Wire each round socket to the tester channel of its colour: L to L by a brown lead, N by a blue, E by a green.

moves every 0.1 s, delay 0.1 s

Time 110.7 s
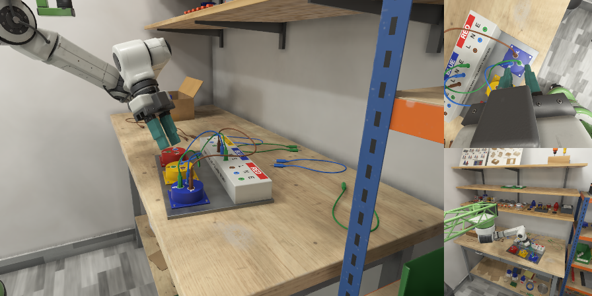C519 R469556423540587472443500418029e418533512

R500483500
R500492500
hold
hold
hold
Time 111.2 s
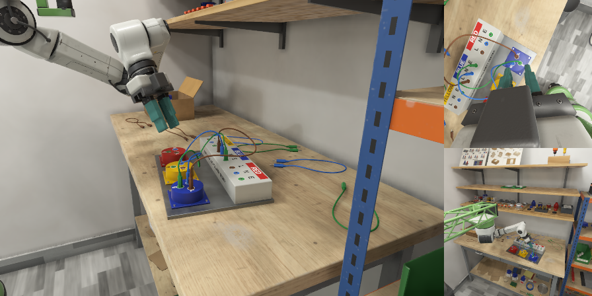C519 R469547423540587472443500418029e422528512

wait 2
B505506500
B513517500
B521529500
B526537499
B529541499
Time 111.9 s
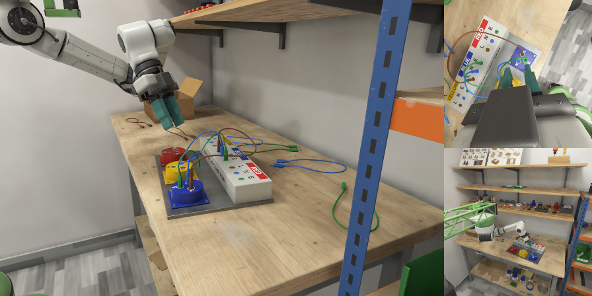C519 R472548431540587472443500418029e425528520

B530541499
B527537500
R500500499 B522529500
B514518500
B506508500
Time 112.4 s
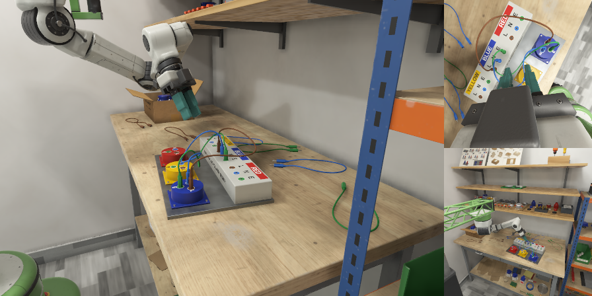C519 R481548454540587472443500418029e434528543

hold
hold
hold
R498500508501496502500
R495500519503491504500
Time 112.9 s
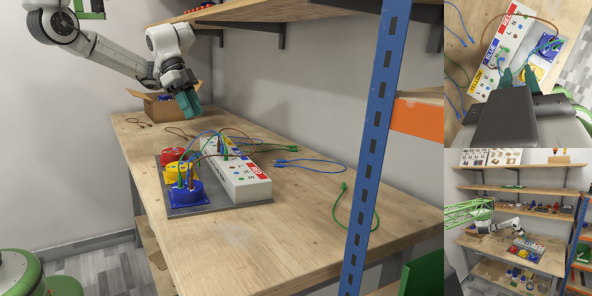C519 R482548456540587472443500418029e435528546

R491501535505485508500e493492513
R487504547505479512500e490477524
R482508556505473515500e485465533
R477512560505470518500e480459535
R475515558503469519500e474463534
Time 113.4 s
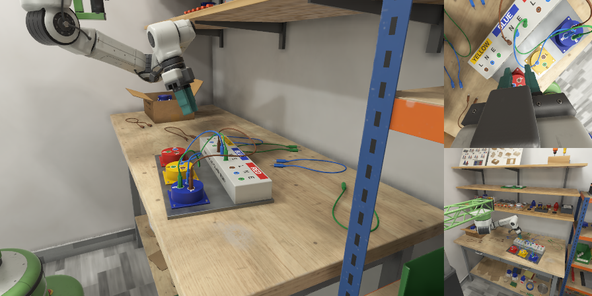C519 R476550476531595490472499404029e430520556

R474517555501469519500e468479528
R473518550499469519500e465487524
R473517546497469519500e462496520
R474517542495469518500e459508515
R476517538493469517500e459507513
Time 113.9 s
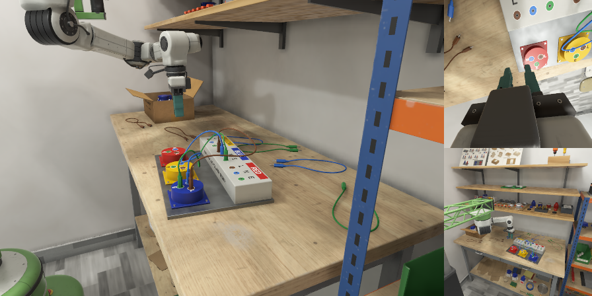C519 R462558504499600499529499404029e413509570

R479516534490469516500e459503512
R482515531489469515500e459509508
R486516529487469513500e459518502
R490516528486469511500
R494515527485469510500
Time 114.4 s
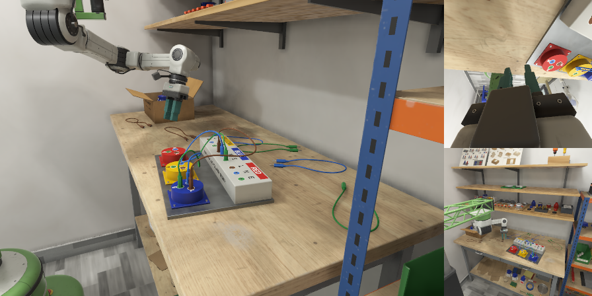C519 R451567522478593472577499437029e390515575

R498515527484470508500
R503515528483470506500
R507514530482469504500
R511514532482469501500e478525486
R514514535483469499500e483524485
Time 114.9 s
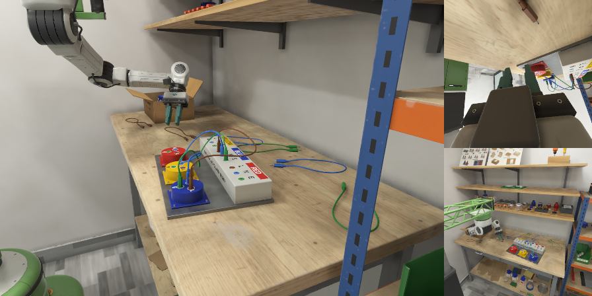C519 R451575538493576435599500489029e373529570

R515512535484471498500
R514511533486475497500
R511508525490482497500
R508505516494488498500
R504502508497494498500
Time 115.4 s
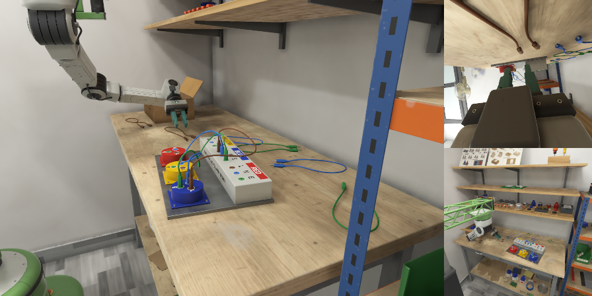C519 R458582555530555422593501536029e368540562

hold
hold
hold
hold
R504506490
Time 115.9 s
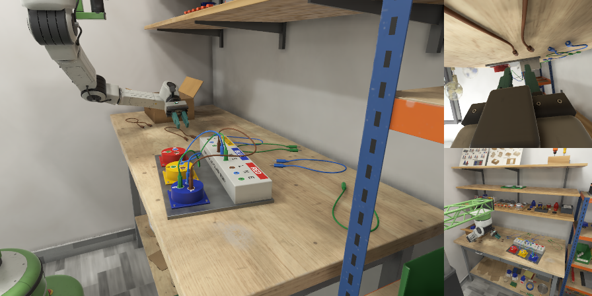C519 R459582557535552422591500541029e368542561

R507514481500499500500
R508520479
R506520484500499500500
R504517489
R502511494501500500471
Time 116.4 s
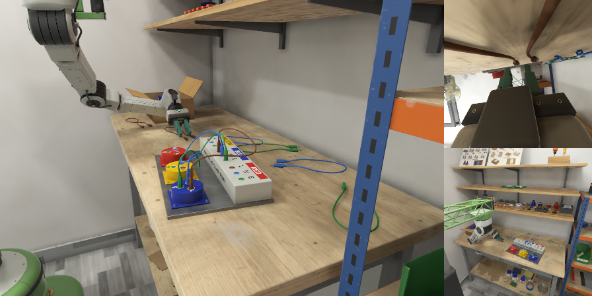C519 R462590549536552423591500542029e369547557

R501506498
hold
hold
R501501500500499500500
hold
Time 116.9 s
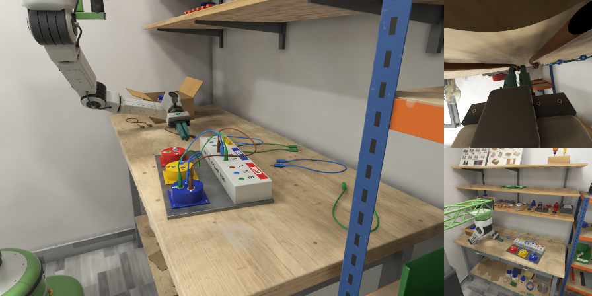C519 R463593548536553423591500542011e369548556

hold
R500496498501501501500
R498491496502502501500
R495484488507505503500
R490482479512509505500
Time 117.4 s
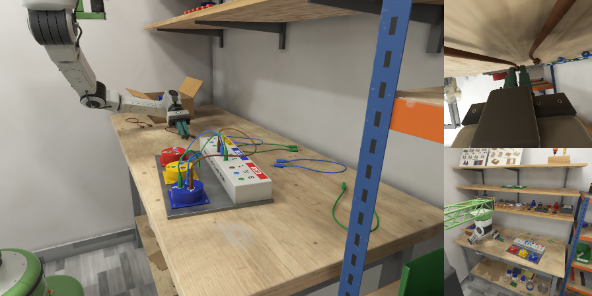C519 R462590547534555424591500541011e369547556

R485484467519515506500
R482486459524518507500
R481488455527520506500e508469523
R483489455528521504500
R488489455529521502500
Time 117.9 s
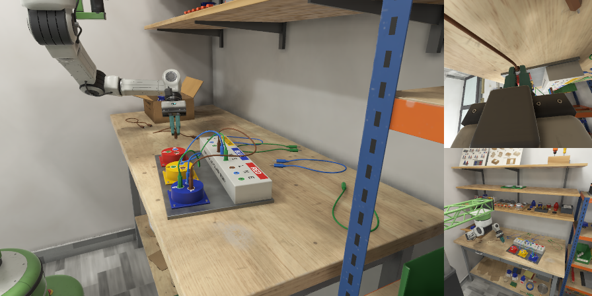C519 R454583527507585447599499512011e367536565

R495488457530521500500
R508487462529521497500
R522487468529521495500
R536486477528521493500e593466487
R546485484528521491500e588464478
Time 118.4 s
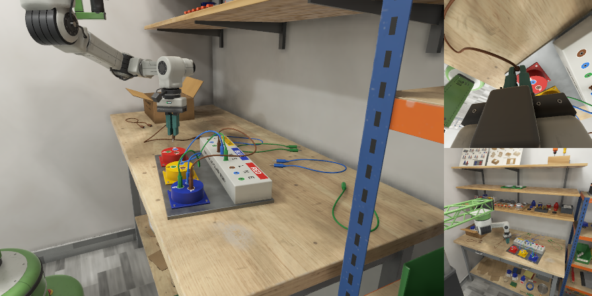C519 R458576507500600499596500473011e399520571

R552485489527521488500e576466472
R552486491525520487500e562469470
R544489494520517488500e544475474
R535494496515513490500
R521500498509508493500
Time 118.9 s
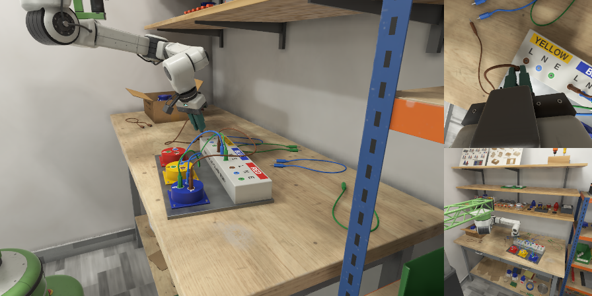C519 R483570503527589537581500442011e436503557

R510502498
R502502499501501499500
R500501500
hold
hold
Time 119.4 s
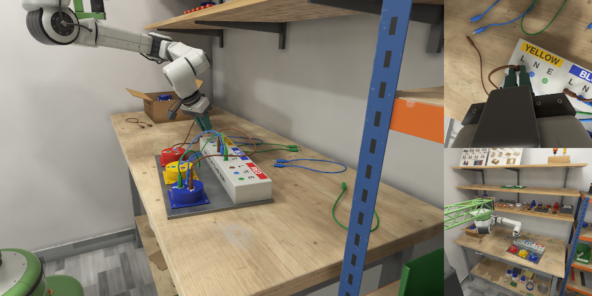C519 R488570502533585541578500437011e440502554

R500504501
R501507502
R501508502
R500507500
R499505499
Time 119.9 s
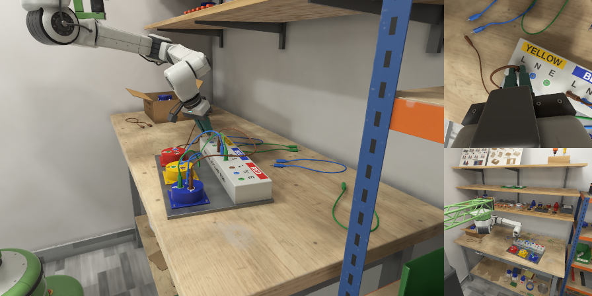C519 R488573503533585541578500437011e440503554

R500504500
hold
hold
hold
R499507500
R499511501
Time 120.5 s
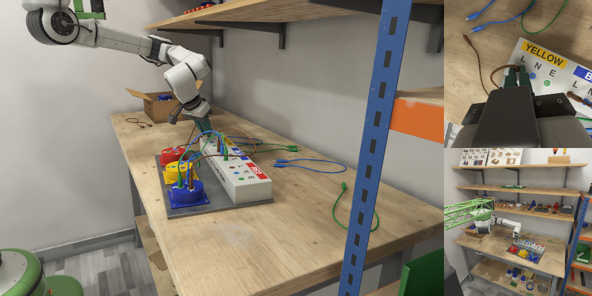C519 R488574503533585541578500437010e440504554

R500512501e500503499
R500512500
hold
hold
R499503501
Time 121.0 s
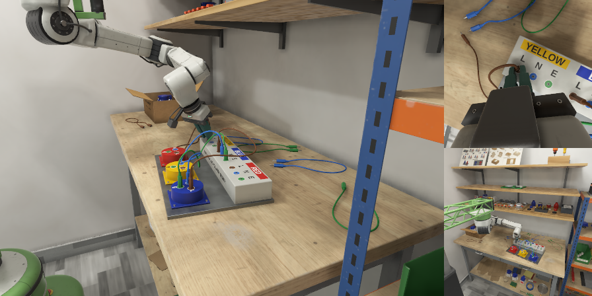C519 R488577503534584542578500438010e440505553

R499499501
R499498501
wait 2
R500498500500500500510
R500498500500500500509
hold
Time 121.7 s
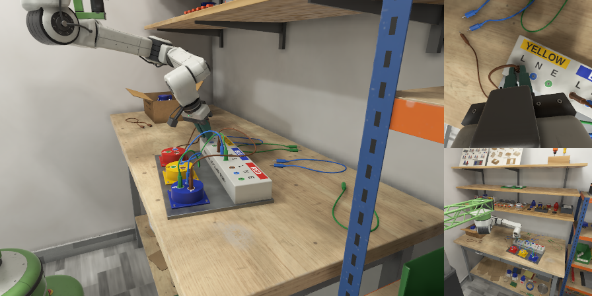C519 R488577503533585540578500437010e439505554

hold
hold
hold
hold
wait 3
R498494498
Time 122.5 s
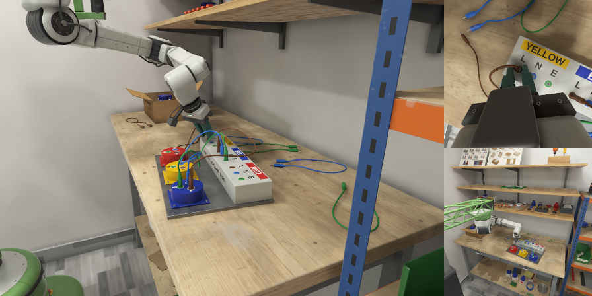C519 R488576503533585541578500437019e439505554

R496487495500500500504
R494475493
R494466494500502500510e503481502
R497464501499508501500e495473510
R501468510498514502500
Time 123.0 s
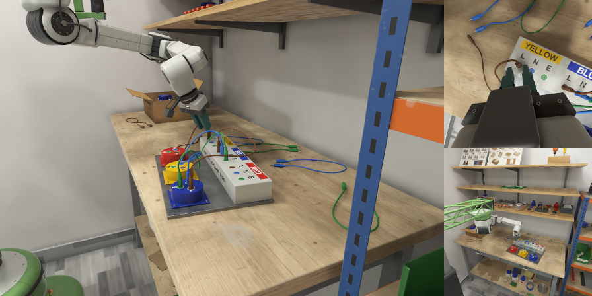C519 R486566500533585540577500436026e440500554

R503479520497522504500
R504491526496529505500e449499537
R504497530496533506500e439519536
R502500532497535506500e440515530
R499503533498535506500e447507522
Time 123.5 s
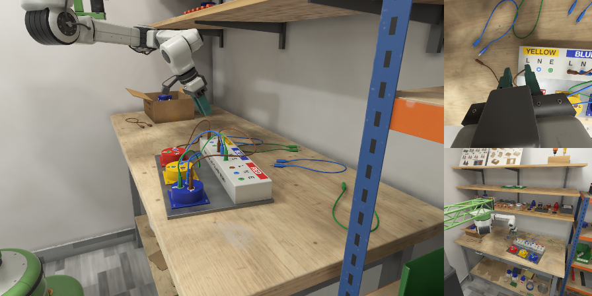C519 R487557509539589522549500413029e420495569

R497507534499535506500
R495515535500535507500
R493522537501536507500
R490525534502535508500e480512503
R487524530504534510500e493510500
